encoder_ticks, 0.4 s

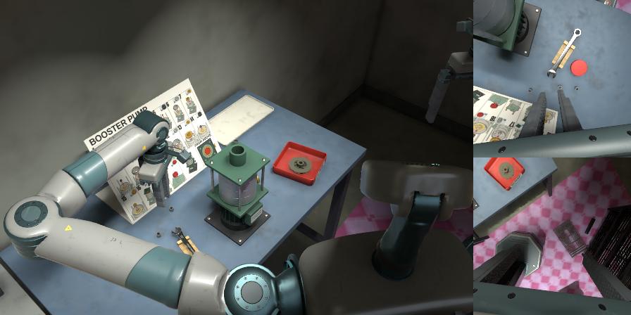R joints 147 55 -114 108 -53 104 -130, 455 -345 419, 1 0 -100, 0 -100 0, 128. L joints 108 69 -102 115 -83 91 -66, 511 409 159, 1 0 -100, -93 37 -1, 24. Torso joints 619. Base. Camera -313 318 1088, 71 -10 -69, -14 -99 0
3725,2677,752,3272,1441,3234,571,128,3277,2830,883,3357,1106,3080,1296,24,619,0,0,2048

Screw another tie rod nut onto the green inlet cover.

3724,2677,752,3272,1440,3234,571,128,3181,2961,834,3407,996,2986,1598,24,619,0,0,2048
